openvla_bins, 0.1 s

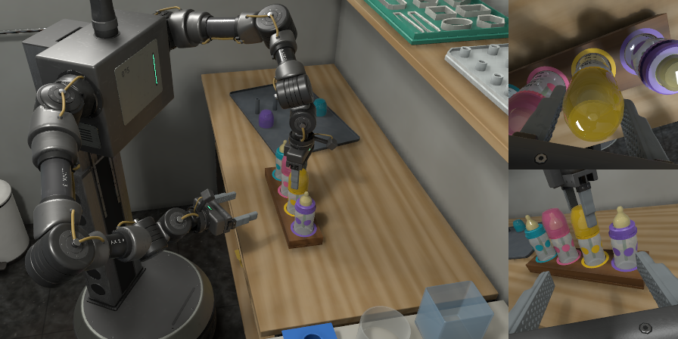R -33 97 1340, 79 -19 59, 59 50 -63, 88. L 130 25 1463, 0 80 61, -39 56 -73, 58. Base. Camera 1855, 1 -80 -61

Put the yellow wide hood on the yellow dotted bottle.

128 128 128 128 128 128 204 128 128 128 128 128 129 168 128 128 128
